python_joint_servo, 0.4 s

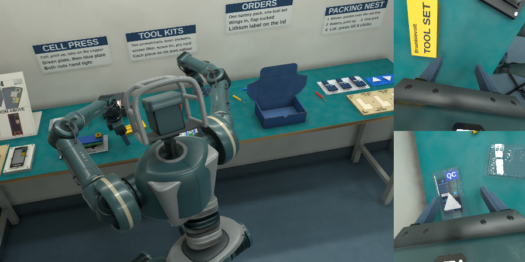R joints 105 45 -125 44 -88 90 -69, 531 -565 42, -19 -37 -91, -90 43 1, 90. L joints 110 1 -117 71 -52 66 -52, 491 -64 43, -5 -19 -98, -94 33 -1, 73. Torso joints 247. Base. Camera -686 455 1119, 60 -47 -65, -65 -76 -5
right.servo_j([1.829, 0.787, -2.187, 0.768, -1.531, 1.573, -1.205])
right.gripper.move(0.090)
left.servo_j([1.928, 0.026, -2.040, 1.241, -0.913, 1.153, -0.909])
left.gripper.move(0.073)
torso.move(0.247)
base.move(0.000, 0.000, 0.000)

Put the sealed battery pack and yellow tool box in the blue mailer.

right.servo_j([1.828, 0.786, -2.187, 0.767, -1.531, 1.573, -1.206])
left.servo_j([1.826, -0.079, -1.963, 0.908, -0.850, 1.228, -1.017])
